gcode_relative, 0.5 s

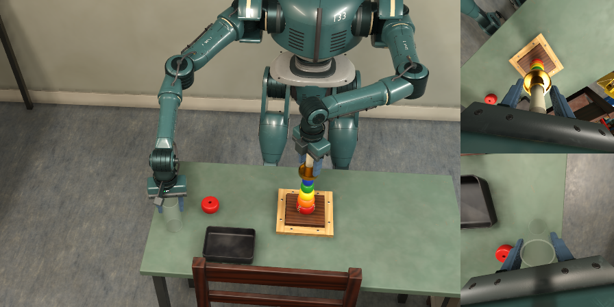R 589 -411 92, -1 0 -100, 18 -98 0, 52. L 505 -6 224, 0 1 -100, 77 64 1, 54. Base. Camera 1668 -62 1464, -69 -10 -72, -11 99 -3

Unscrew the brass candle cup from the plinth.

T1 G91 G1 X0.0 Y0.0 Z0.0 A0.0 B0.0 C0.0 S78.4
T2 G91 G1 X0.0 Y0.0 Z0.0 A0.0 B0.0 C0.0 S19.5
